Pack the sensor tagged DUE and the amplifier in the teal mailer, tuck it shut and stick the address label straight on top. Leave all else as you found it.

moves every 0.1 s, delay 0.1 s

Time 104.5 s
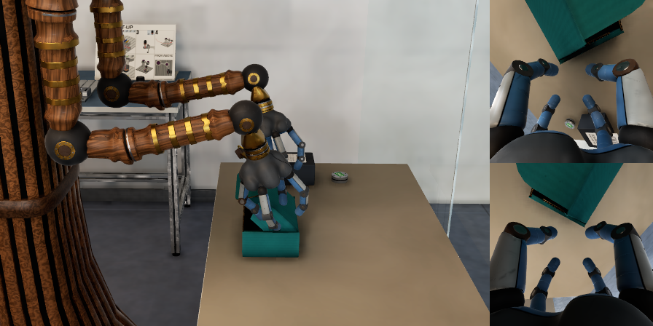C522 R522687633531594516593474474078t500451679i549500678m500549679r452500679e397637619 L529692715528594479406522473078t500549679i547501679m500452679r451500679e406637734

R487462502490484497500 L546507499491499508500
R485468514489481497500 L545508493490498509500
R483476525488479496500 L538507483488498510500
R482483532487478496500e489499506 L530506472488498510500
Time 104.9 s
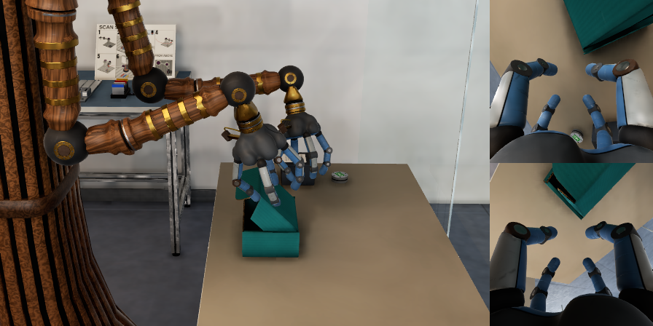C522 R518671633532594511595467501078t500451679i549500678m500549679r452500679e396637619 L549696714516593466405506469078t500549679i549500679m500452679r451500679e433633736

R481486535487478495500e489499505 L520507462490498508500
R481488536487478495500e491500501 L510510457492498506500
R484491539488479496500e498500499 L499515455495499503500
R489494542489482496500 L492519456498499501500
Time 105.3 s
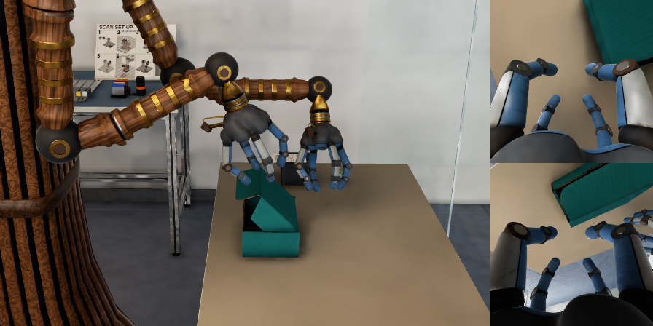C522 R511665646536593504587465534078t500451679i549500678m500549679r452500679e390636621 L559699701506588453406489467078t500549679i549500679m500452679r451500679e451626734

R494499544490484497500 L490519463
R498502543492486497500 L491515472
R499503533495490498500 L494509483
R499502522497494499500 L496504492
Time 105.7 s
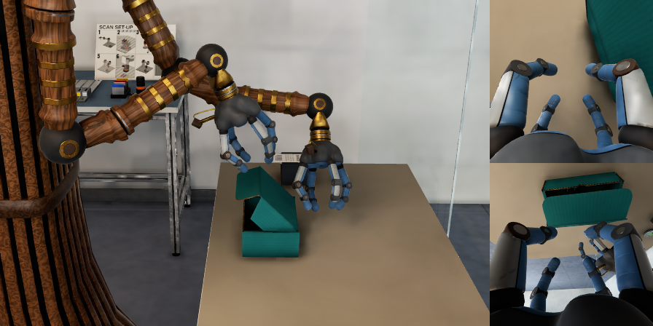C522 R508663664540591499572469562078t500451679i549500678m500549679r452500679e394636620 L556707683504587451407485467078t500549679i549500679m500452679r451500679e452626730

R499500510499497499500
L498500499
hold
hold
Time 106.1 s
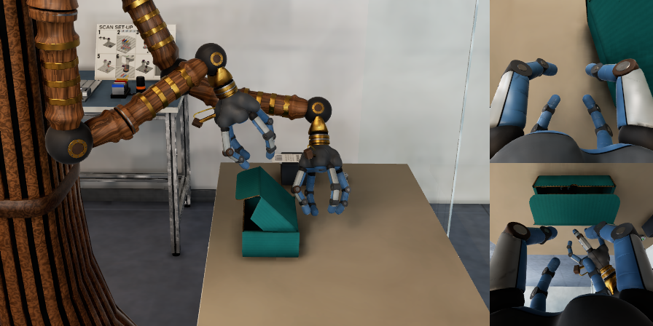C522 R508664672542591498566471569078t500451679i549500678m500549679r452500679e396637620 L555709680504587451407485467078t500549679i549500679m500452679r451500679e451626729

R497505500 L497500499
R495512500 L495502498
R492519499 L492503497
R490525499 L490503497
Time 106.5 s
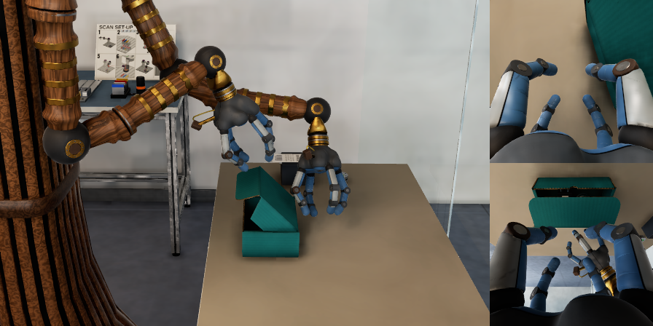C522 R507667672542591498566470569078t500451679i549500678m500549679r452500679e394636620 L554709680504587451407485467078t500549679i549500679m500452679r451500679e450627729

R492527499500499500500 L491503497
R495527499 L494502498
R499523499 L497501499
R503519499 L499500499
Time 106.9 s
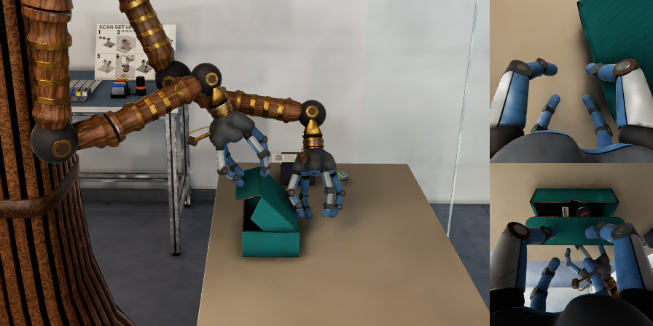C522 R504679672542591499565471570078t500451679i549500678m500549679r452500679e388636620 L551711679504587451407486467078t500549679i549500679m500452679r451500679e447628729

R506516500
R508515500i500500501
R508515499500500501500
R508516499500500502500i501500501
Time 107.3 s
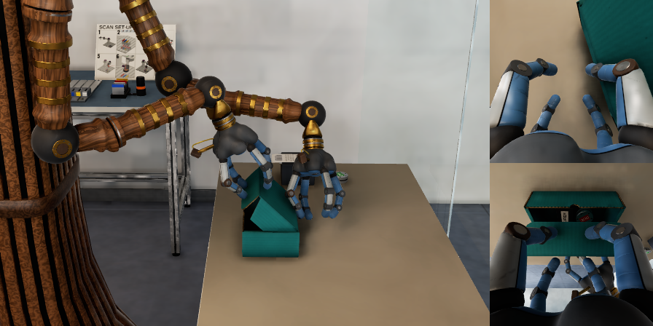C522 R507686672542591499566471570078t500451679i548500678m500549679r452500679e389636620 L551711679504587451407485467078t500549679i549500679m500452679r451500679e447628729

R505517499501500504500
R501519499501500505500
R498520500500500506500
R496519500500500506500i499502500
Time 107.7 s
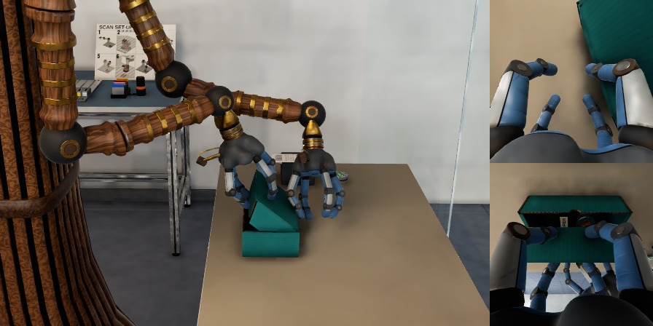C522 R509694672536593500567474570079t500451679i550498679m500549679r451501679e394636620 L551711679504587451407485467078t500549679i549500679m500452679r451500679e447628729

R496515500500500505500t500502499i499503500m501499500
R497510499500500503500i498502500m501499501
R499506499500500502500t500503499i498502500
Ri497502499m501498501
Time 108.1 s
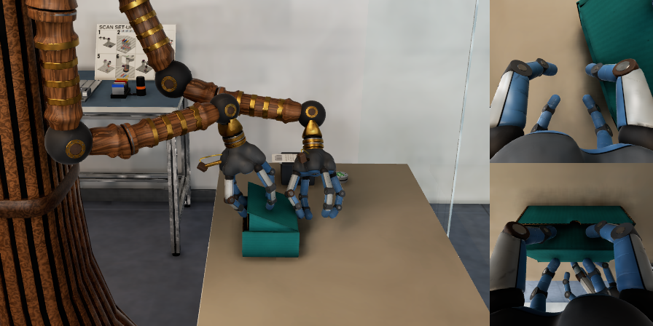C522 R508700672530595499569479570081t500449679i551499680m499550678r451501679e396637620 L551711679504587451407485467078t500549679i549500679m500452679r451500679e447628729

Rt500504499
Ri496503499r501498501
R499501499t500505499i496503499r502498501
R497500499m502498501
R494498500500500500500i495503499m502498500 L499499500
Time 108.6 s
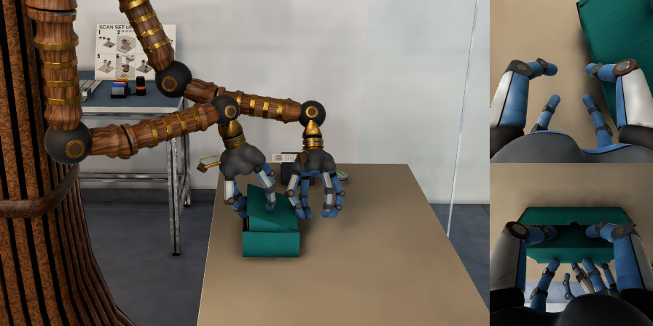C522 R508701672530595500569478570080t500450679i550500680m499550679r451501679e396637620 L551711679504587450407485467078t500549679i549500679m500452679r451500679e447628729

R489496500500500499500t500505498 L501496502
R485496500500500499500m503497499r503496499 L503491506
R485500500500500499500t500501500i498500499m502497499 L504485513
R486505501t500497501i502498500 L504480520
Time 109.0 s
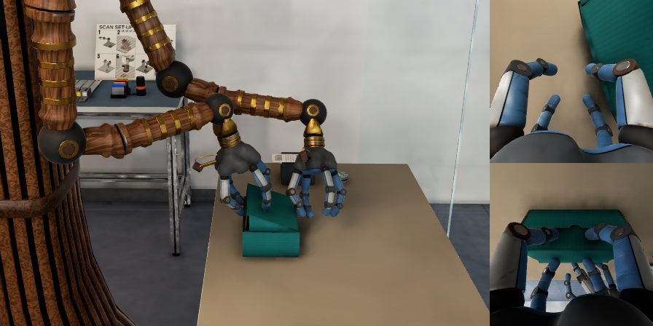C522 R504699672532595500568477570075t500455678i547502679m500549680r451500680e391636620 L552709680504587451407486467078t500549679i549500679m500452679r451500679e448628730

R489510501m501498499r502498499 L502475528
R492513500 L500473533
R494514500 L495474536
R496512500500500500500 L489477537
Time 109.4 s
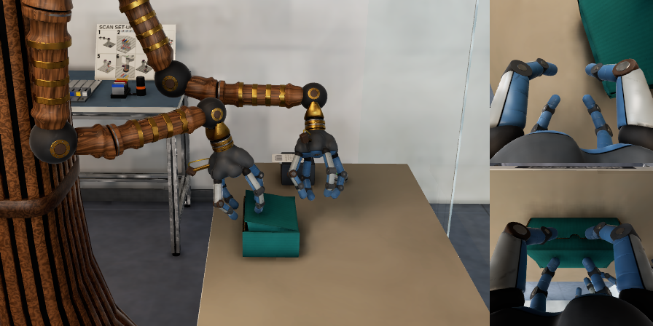C522 R500703672532595500568477570076t500452678i548500679m501548679r452499679e387636620 L553699692505587451407486466078t500549679i549500679m500452679r451500679e446628733

R497509500r502499499 L482481537
R497508500r501500499 L477483537
R497506499m500500499 L474485537
R498504499m501500500 L474486536
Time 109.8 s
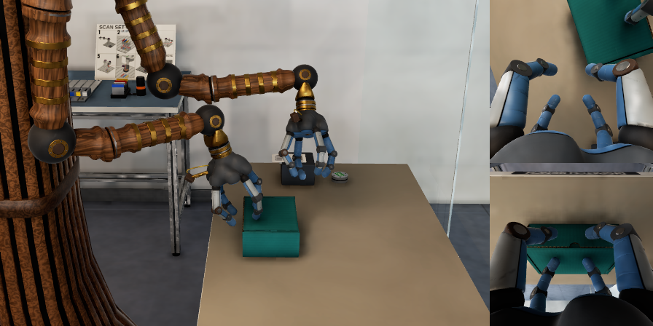C522 R499708672533595499568477570076t500452678i548500679m501548679r453499678e387636620 L547690708505587451407486466078t500549679i549500679m500452679r451500679e439631737

R499503500m501500500r499501501 L475487534
L477488530
Rm500500501r499501501 L483491523
Rr499501501 L489495515500500501500
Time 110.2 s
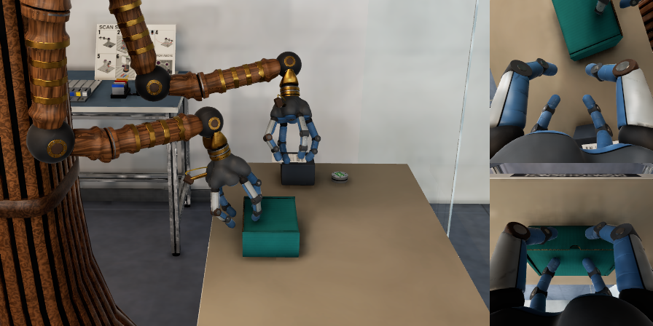C522 R499709672533594499568477569076t500452678i548500679m500548678r452499678e386636620 L536684724505587450407486466078t500549679i549500679m500452679r451500679e430633739

Rm501500501 L495497506
Rm501501501r499501501
hold
Rr498501501
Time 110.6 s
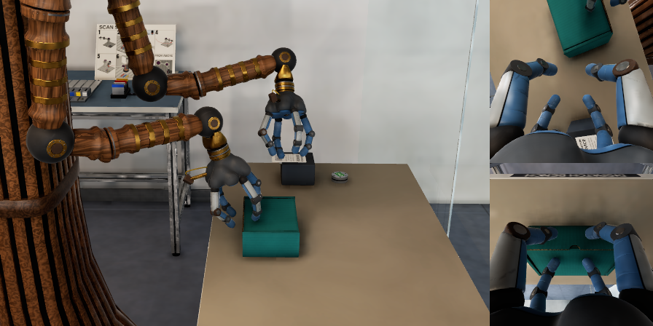C522 R499709672533594499568477569076t500452678i548500679m500548678r452499678e386636620 L533683728505587450407486466078t500549679i549500679m500452679r451500679e429634739

hold
Rr498502502
Rm501502501
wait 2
R501503499r497502501 Lm500499500r499500500
Lt500509503i513500503m500491503r486500503
Rm501502501 Lt500523505i546500503m500472505r454500503
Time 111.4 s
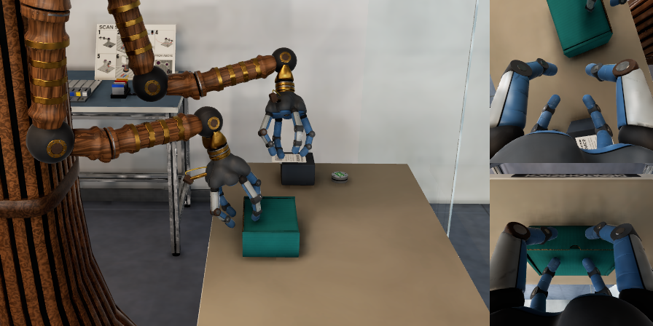C522 R499709672533594499568477569077t500452678i548500679m500548679r452500679e386636620 L533683728504587450407485466078t500549679i549500679m500451679r451500679e429634739

Lt500547502i577500490m500454502r423500490
Rr497501501 Lt500547498i572500482m500454498r428500482
Lt500534495i546500481m500465495r455500481
Rr497501501 Lt500516496i521500487r482500489
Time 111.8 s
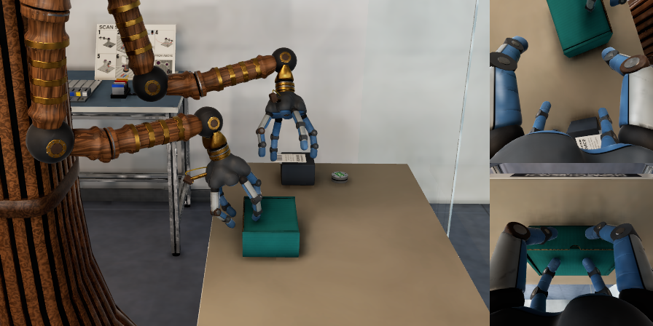C522 R499709672533594499568476569077t500452678i548500679m500548679r452500679e386636620 L533683728504587450407485466166t500594683i620500675m500408683r380500675e429634739

Rm501503501 Li513500490r487500490
Lr490500492
Rr497501501
Lt500493500m500503500
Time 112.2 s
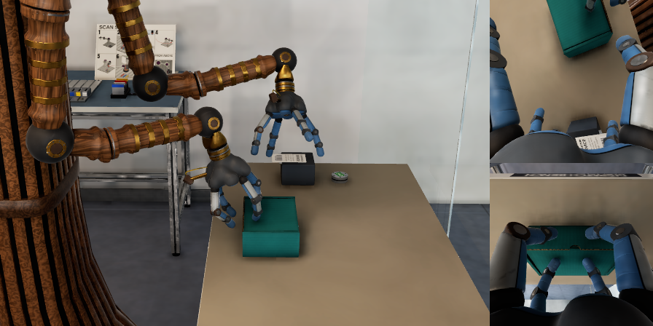C522 R499709672533594499568476569077t500452678i548500679m500548679r451501679e386636620 L533683728504587450407485466195t500610679i644500659m500391679r355500659e429634739

R500500500r497500501 L498499501500500499500t500488500m500508500
R500497500 L496499505501500497500t500488500m500511500
R500490500 L493499510503501496500t500491500m500510500
R500483499m500501500r500499500 L491499512504501495500t500494500m500510499
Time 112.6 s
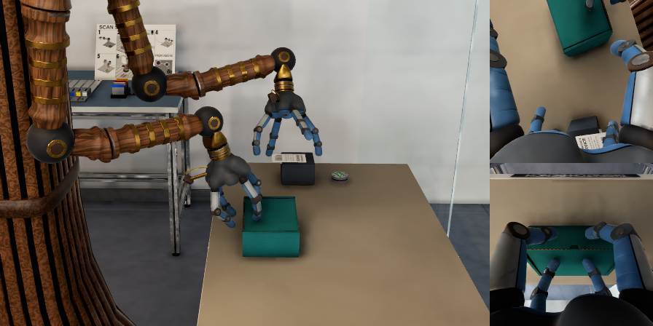C522 R499708672533595499568477570078t500452678i548500679m501550679r449501680e386636620 L533683729506587451407488466180t500599679i646500658m500399680r356500660e428634739

R499487499m499499499r502499499 L494499507503501496500t500496500m500510499
Rm499498499 Lt500495500m500510500
R500499499 L499500499t500494500m500512500
Lt500493500m500512500
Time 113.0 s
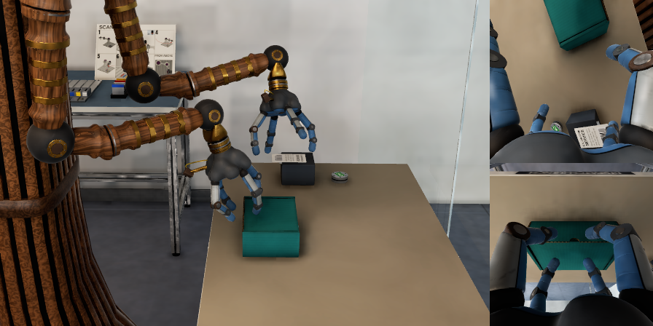C522 R499704672532595500568477570078t500452679i548500679m500550679r450500679e386636620 L531683733510588454406494467160t500591679i646500658m500412679r356500660e424635739

R500497499t500502500i497500500m500497500r503500500 L498500501t500493500m500511500
R501485497t500508500i491500500m500492500r509500500 L494499507503500497500t500492500m500512500
R503475494500500499500t500511500i488500500m500489500r512500500 L490499513505501494500t500492500m500512500
R508477489500500498500t500511500i488500500m500488500r512500500 L489498516505501493500t500492500m500512500
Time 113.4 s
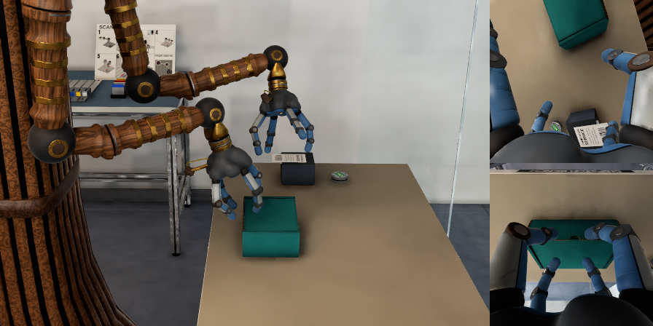C522 R500701672532595500568477570072t500455679i545500679m500546679r454500679e387636620 L530683735511589456406496467137t500582679i646500658m500426679r356500660e422635739

R513483483500500498500t500511500i488500500m500488500r512500500 L489499516505501493500t500492500m500512500
R518488478500500498500t500511500i489500500m500488500r512500500 L490500516505501493500t500492500m500512500
R521491475500501497500t500502499i496500498m500496498r504500498 L491500516505501493500t500491500m500512500
R521493474500501497500t500507497i488500495m500489495r512500495 L490499516506501493500t500489500m500512500
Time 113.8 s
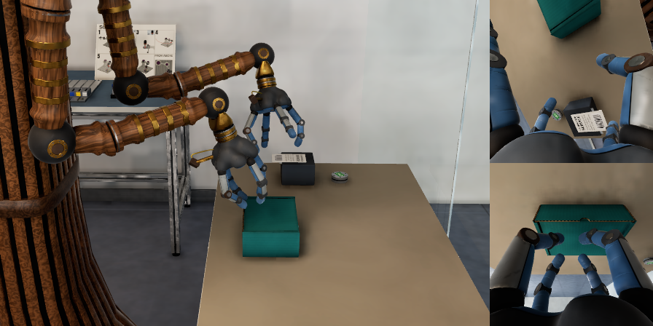C522 R505693665535594500567475570043t500470679i531500679m500532679r468500679e388636619 L526683742520590462405508469111t500572679i646500658m500440679r356500660e414636738

R520492475499500497500t500500501i500499500m500499500r501500500 L489499516506501494500t500488500m500512500
R520492476499500496500t500505499i493500498m500493498r507500498 L489500516505501494500t500488500m500511500
R519492477500500496500t500508496i489500495m500488495r512500495 L490499516505501493500t500487500m500506500e481500501
R516493480t500500501i502500502m500501502r499500502 L490500516506501493500t500487500m500504500
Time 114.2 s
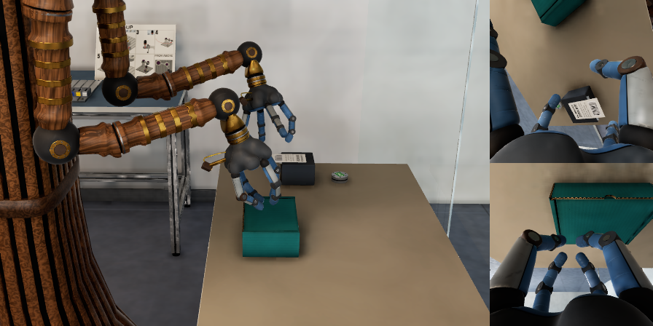C522 R515689654539592499566472570033t500473678i525500677m500526677r475500677e390636619 L522683750529591469406520472083t500557679i646500658m500455679r356500660e405637737

R512495485500500498500t500499501i502500501m500502501r498500501 L490499516506502493500t500495500
R506497491t500503500i497500499m500497499r503500499 L489500517505501493500t500496498i499500501m500508497r499500499
R501499497t500498501i504500502m500504502r496500502 L489500516505501493500t500496500i500500499m500500499r498500498
L489500517505501493500t500496499m500504499
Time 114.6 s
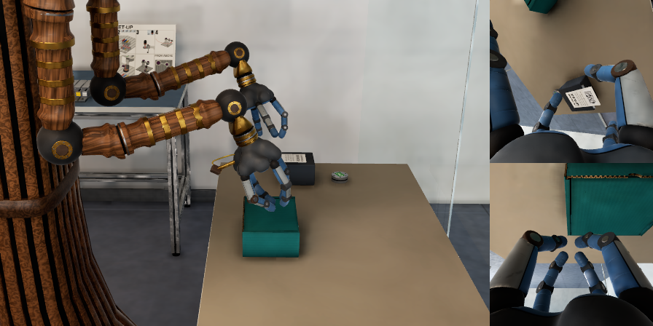C522 R521687648542591499565470570026t500476677i521500676m500522676r478500676e392636619 L518683758537590476408532477067t500547679i646500658m500460679r356500660e396636737

L490499517505501493500t500492498i497500502m500509497r501500500
Rr497500501 L490500516505501493500t500488496i495500504m500516494r505500504
L490500516506501493500t500500501i505500496m500494502r495500496
L489500516506501493500i511500491m500489504r496500497
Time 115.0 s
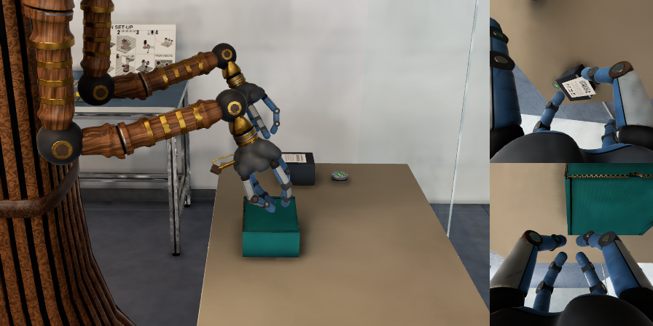C522 R521687648542591499565470570033t500474678i526500678m500527678r474500679e392636619 L515683766546587482412543482048t500537676i638500665m500469675r362500664e388636735

R499499499 L489499516505501493500i510500491r494500495
L489500516505501493500i504500496r495500496
L490500516505501493500r495500496
L491500515505501493500
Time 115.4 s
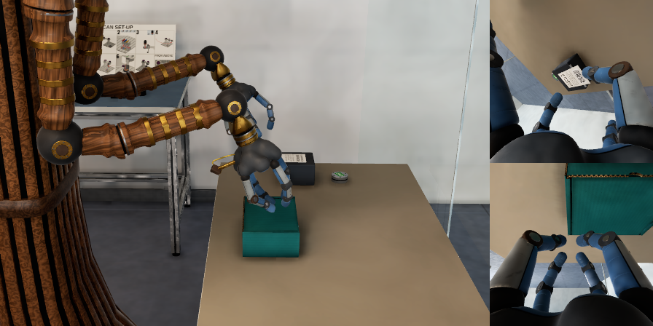C522 R521687648542591499565470570033t500473679i526500679m500527679r473500679e392636619 L511683774555583488416553487062t500541679i646500657m500459679r357500661e380634734

L492502514505501493500
L495504510505501493500
L498507506504500494500r498500498
L501510502504500495500
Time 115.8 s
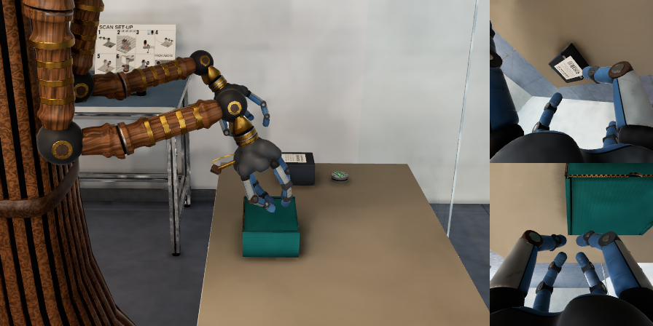C522 R521687648542591499565470570033t500473679i526500679m500527679r473500679e392636619 L508684780563577493422563493063t500541679i646500657m500459679r356500659e374633733

L503511500504501496500
L504512499503501496500r497500497
L504512499503500496500
L503511499503500496500
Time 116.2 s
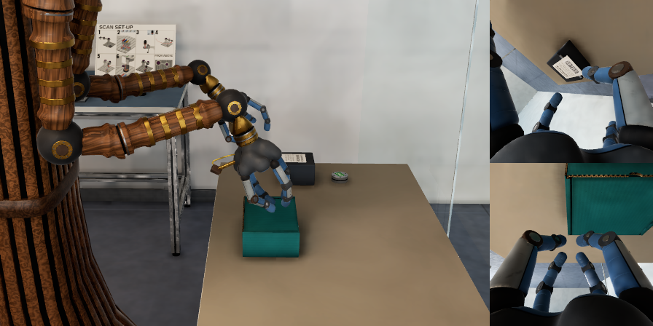C522 R521687648542591499565470570033t500473679i526500679m500527679r473500679e392636619 L510689781568573496426568498063t500541679i646500657m500459679r356500660e372632733

L503510499503501496500
L502507499502501497500
L501504499501500498500
hold
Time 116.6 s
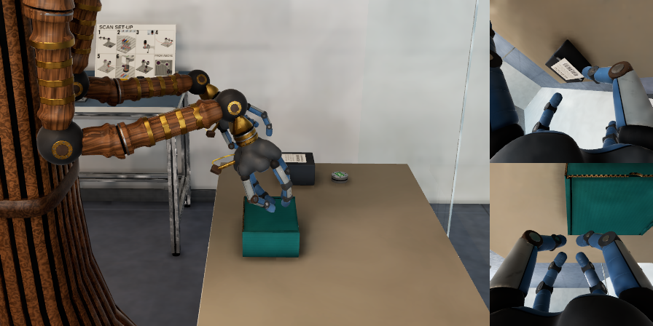C522 R521687648542591499565470570033t500473679i526500679m500527679r473500679e392636619 L512694781571570498430571501063t500541679i646500657m500459679r356500660e371632733

hold
L499500499r498500498
L500503499500500498500t500494500m500506500
L502508499500500497500t500489500m500512500
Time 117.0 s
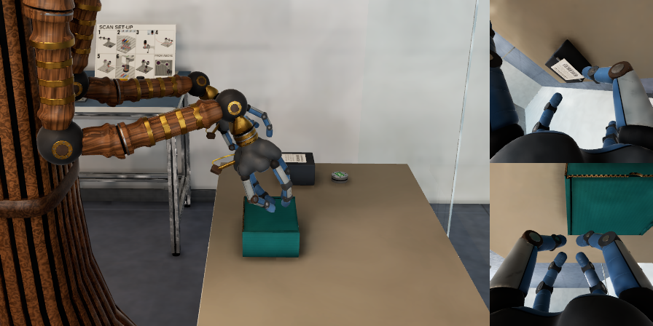C522 R521687648542591499565470570033t500473679i526500679m500527679r473500679e392636619 L512695781572569498431572501063t500541679i646500657m500459679r356500660e371632733

L504515499500500495500t500488500m500512500
L507521499500500492500t500488500m500512500
L508521500500500492500t500498499i499500501m500504498
L509519500500500493500t500495497i496500504m500509496r499500499
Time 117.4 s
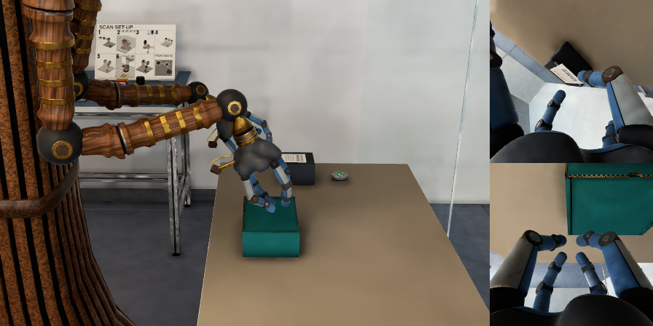C522 R521687648542591499565470570033t500473679i526500679m500527679r473500679e392636619 L515701781577564498436577501037t500528679i646500657m500471679r357500661e371632734

L511514500500499495500t500496500i501500500m500504500r497500497
L512509499t500497500i499500500m500503500r497500497
L511504498501500499500t500496498i497500502m500506497r500500499
L509502499t500500501i502500498m500500501r496500496
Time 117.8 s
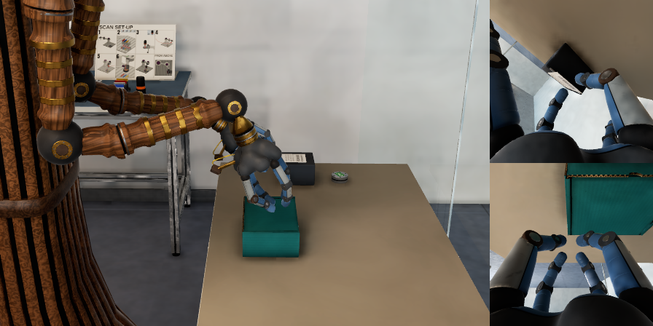C522 R521687648542591499565470570033t500473679i526500679m500527679r473500679e392636619 L520708781582558498442582500026t500523678i644500659m500477678r358500661e376633736

L507499500t500499500i504500496m500502500r496500496
L504499500t500496499i502500498m500506498r497500498
Lt500501501i505500495m500499501r494500494
L500499499t500498499i505500496m500502499r495500496
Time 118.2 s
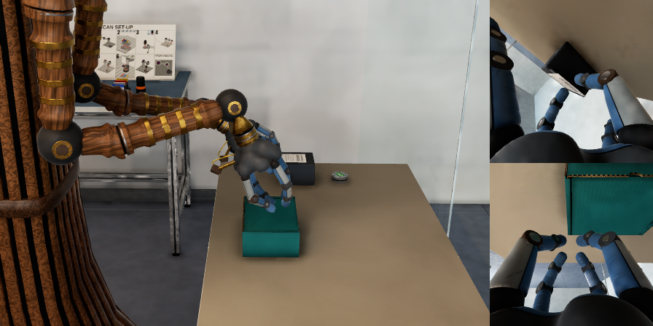C522 R521687648542591499565470570033t500473679i526500679m500527679r473500679e392636619 L524708781582557499443582501021t500521677i640500663m500481677r360500663e379634736

Lt500502502i508500493m500496503r495500496
L499499499t500498501m500501502
hold
Lt500496500m500504500
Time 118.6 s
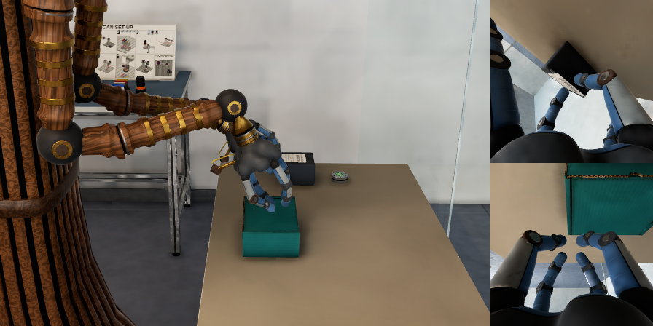C522 R521687648542591499565470570033t500473679i526500679m500527679r473500679e392636619 L524708781582557499443582501022t500521678i643500660m500479679r354500658e379634736

Lt500495500m500505500
Lm500505500
Lt500496500m500505500
Lt500495500m500506500
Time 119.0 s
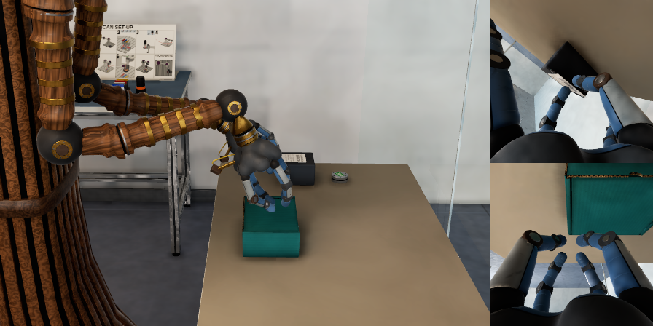C522 R521687648542591499565470570033t500473679i526500679m500527679r473500679e392636619 L524708781582557499443582501011t500516679i644500660m500484679r356500659e379634736

Lm500506500
Lt500495500m500506499
Lt500499500m500503499
Lt500496497i501500499m500507495r500500499
